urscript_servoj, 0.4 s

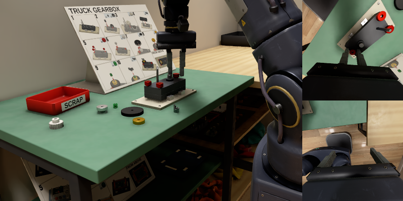R joints -16 -18 -4 108 -21 94 12, 266 -276 217, 0 0 -100, 0 -100 0, 110. L joints -31 43 4 80 -20 70 -4, 471 -30 66, 0 0 -100, 74 67 0, 24. Torso joints 395. Camera -22 703 263, 60 -74 -31, -78 -62 -3
servoj([-0.2804, -0.3120, -0.0672, 1.8824, -0.3626, 1.6447, 0.2036]) # right
rq_move(0) # right
servoj([-0.5487, 0.7559, 0.0635, 1.3956, -0.3553, 1.2159, -0.0784]) # left
rq_move(200) # left
set_torso([0.395])

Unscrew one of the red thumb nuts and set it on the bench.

servoj([-0.4169, 0.7709, 0.2773, 1.3962, -0.4985, 1.2584, -0.9516]) # left
